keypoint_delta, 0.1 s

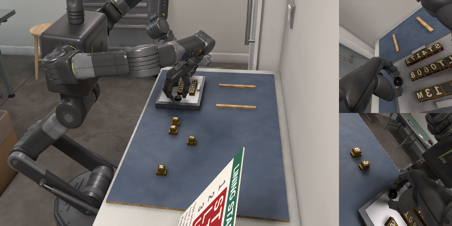R 0 735 1235, 0 100 0, -97 0 -26, 31, tips 15 24 124, 24 70 125, 6 70 125, -10 40 66, -21 39 59. L 33 734 1419, 0 100 -1, -100 0 2, 32, tips 15 -23 124, 23 -70 125, 6 -69 125, -10 -40 66, -22 -39 60. Base. Camera 1670, -2 55 84, 100 5 0

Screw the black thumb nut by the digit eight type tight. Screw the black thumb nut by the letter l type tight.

R499500499489500506511500494t500505500i500497500m500496500r500500500l500500500 L499500498509500493491500511t500496501i500504500m500505500r500500500l500500500 B500500500
